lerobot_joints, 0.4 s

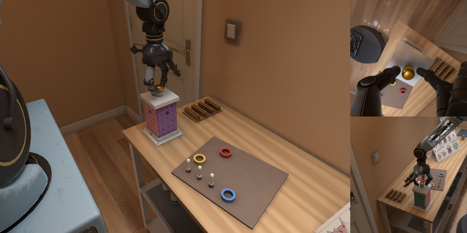R joints -64 45 -34 106 38 41 -21, 566 399 1051, 0 0 -100, 88 48 0, 40, tips 0 -33 176, 30 125 157, 0 30 178, -30 121 161. Torso joints 684. Base. Camera 158 -308 1474, 46 68 -57, 81 -58 -3
{"j1.pos": -64.1, "j2.pos": 44.6, "j3.pos": -34.5, "j4.pos": 106.4, "j5.pos": 37.5, "j6.pos": 40.9, "j7.pos": -20.9, "grip.pos": 26, "thumb_x.pos": 0.0, "thumb_y.pos": -32.8, "thumb_z.pos": 175.8, "index_x.pos": 30.3, "index_y.pos": 124.6, "index_z.pos": 157.1, "middle_x.pos": 0.0, "middle_y.pos": 30.5, "middle_z.pos": 178.0, "ring_x.pos": -30.3, "ring_y.pos": 120.7, "ring_z.pos": 160.6, "t1.pos": 683.9, "forward.pos": 0.0, "left.pos": 0.0, "turn_left.pos": 0.0}

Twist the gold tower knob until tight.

{"j1.pos": -55.9, "j2.pos": 41.4, "j3.pos": -23.3, "j4.pos": 106.6, "j5.pos": 25.8, "j6.pos": 37.3, "j7.pos": -56.4, "grip.pos": 26, "thumb_x.pos": 0.0, "thumb_y.pos": -32.0, "thumb_z.pos": 176.1, "index_x.pos": 30.3, "index_y.pos": 124.3, "index_z.pos": 157.5, "middle_x.pos": 0.0, "middle_y.pos": 30.3, "middle_z.pos": 177.9, "ring_x.pos": -30.3, "ring_y.pos": 124.0, "ring_z.pos": 157.3, "t1.pos": 684.4, "forward.pos": 0.0, "left.pos": 0.0, "turn_left.pos": 0.0}
